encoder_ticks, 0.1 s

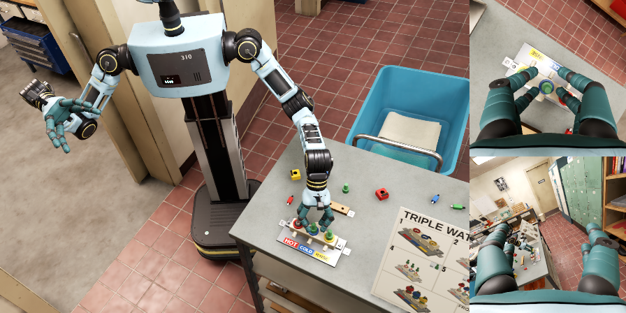R joints 25 37 20 128 -90 71 -82, 474 -214 1408, 65 75 -7, 69 -63 -35, 112, tips 19 -66 131, 19 66 131, -19 66 131, -19 -66 131. L joints 16 34 2 87 39 -78 88, 558 408 982, 45 -8 -89, 1 -100 9, 28, tips 19 22 131, 19 -22 131, -19 -22 131, -19 22 131. Torso joints 850. Base. Camera 1210 337 2080, -65 -13 -75, -3 99 -15
2329,2475,2273,3500,1020,2859,1113,112,19,-66,131,19,66,131,-19,66,131,-19,-66,131,2225,2434,2076,3037,2494,1160,3048,28,19,22,131,19,-22,131,-19,-22,131,-19,22,131,850,0,0,2048

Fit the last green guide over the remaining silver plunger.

2329,2475,2274,3501,1020,2859,1115,112,19,-66,131,19,66,131,-19,66,131,-19,-66,131,2152,2462,2139,3126,2495,1120,3100,29,19,23,131,19,-23,131,-19,-23,131,-19,23,131,850,0,0,2048
